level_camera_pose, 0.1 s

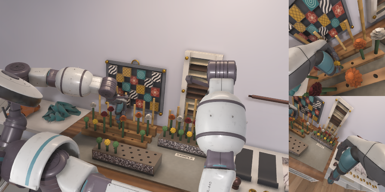R 274 490 995, 0 100 0, 36 0 93, 119, tips 21 -14 152, 30 130 154, 6 130 155. L -99 746 1484, 1 100 -1, -29 0 -96, 21, tips 22 -38 153, 31 -81 154, 6 -79 152. Base. Camera 860, 2 38 93, 100 -5 0
R568623499500600500536500593119t500500500i500500500m500500500 L475686621501600499471500404021t500500500i500500500m500500500 B500500500

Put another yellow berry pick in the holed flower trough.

L475687621500600499471500404006t499491498i499505498m499504497
